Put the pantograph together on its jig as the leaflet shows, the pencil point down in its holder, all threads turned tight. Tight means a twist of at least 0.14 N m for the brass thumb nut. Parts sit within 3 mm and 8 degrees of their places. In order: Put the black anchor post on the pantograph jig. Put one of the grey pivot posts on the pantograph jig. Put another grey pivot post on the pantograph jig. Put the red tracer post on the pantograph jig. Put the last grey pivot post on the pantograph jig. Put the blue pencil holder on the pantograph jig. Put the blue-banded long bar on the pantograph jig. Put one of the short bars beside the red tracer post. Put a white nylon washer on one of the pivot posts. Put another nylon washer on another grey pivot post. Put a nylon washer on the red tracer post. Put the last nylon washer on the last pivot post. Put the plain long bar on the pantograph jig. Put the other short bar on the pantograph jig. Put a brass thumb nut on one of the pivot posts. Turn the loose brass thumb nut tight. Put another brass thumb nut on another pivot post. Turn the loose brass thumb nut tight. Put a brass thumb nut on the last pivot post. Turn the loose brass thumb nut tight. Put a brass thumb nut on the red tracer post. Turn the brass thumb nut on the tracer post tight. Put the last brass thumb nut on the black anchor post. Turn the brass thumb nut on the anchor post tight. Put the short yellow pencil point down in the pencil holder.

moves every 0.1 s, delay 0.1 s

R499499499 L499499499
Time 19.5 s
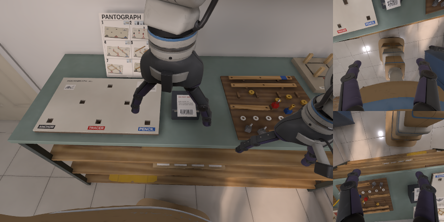C553 R560592284500600500402500520126t500426646i500574647e608504267 L500567295500600500598500480126t500575646i500426647e445486294 E512553

R499496499e503511505 L499497499e501503504
R499491499e507524512 L499492499e502504510
R499489499e505519511 L499488499e503504513
R499491499e502507506 L499491499e504507512
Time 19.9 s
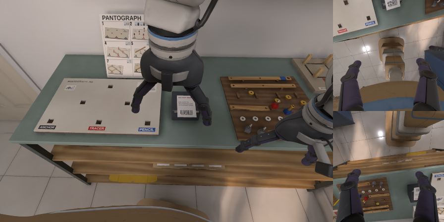C553 R560592284499600500402500520126t500426646i500574647e610512270 L500567295500600500598500480126t500575646i500426647e446490297 E512553

Le504508508
L498499498
hold
hold
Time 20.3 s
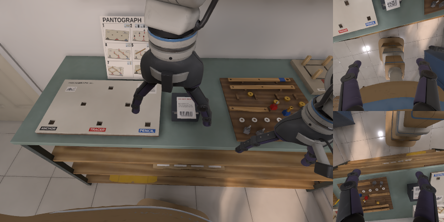C553 R560592284500600500402500520126t500426646i500574647e610513270 L500568295500600500598500480126t500575646i500426647e447492299 E512553

hold
B500500501
B499499506
B498497512
B498495518
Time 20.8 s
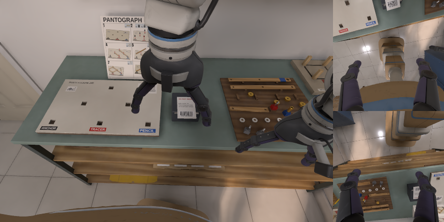C553 R560592284500600500402500520126t500426646i500574647e610513270 L500568295500600500598500480126t500575646i500426647e447492299 E512553

B497493524
B496491531
B495490538
B495488544
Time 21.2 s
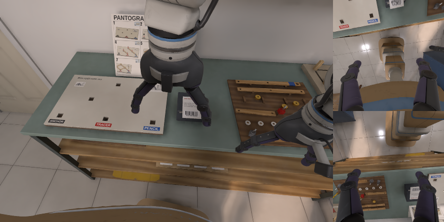C553 R560592284500600500402500520126t500426646i500574647e609513271 L500568295500600500598500480126t500575646i500426647e446492298 E512553

B495486549
B494485554
B493484560
B492483564
